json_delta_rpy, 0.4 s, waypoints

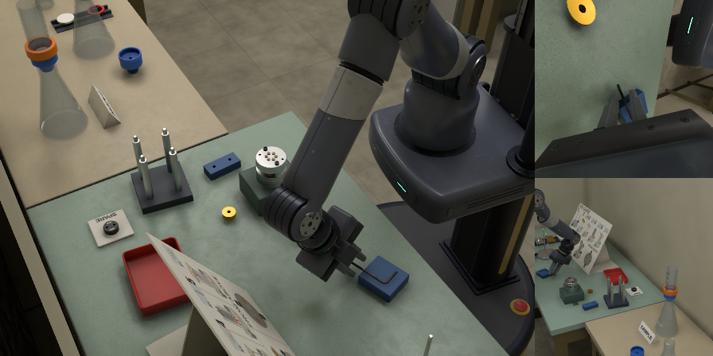R 355 237 30, -53 -4 -85, -77 -40 50, 22. Base. Camera 741 886 1009, -24 -66 -72, -93 36 -2

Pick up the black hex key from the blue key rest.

{"arm": {"position": {"x": -0.9, "y": 0.6, "z": -0.9}, "grip": 0.00}}
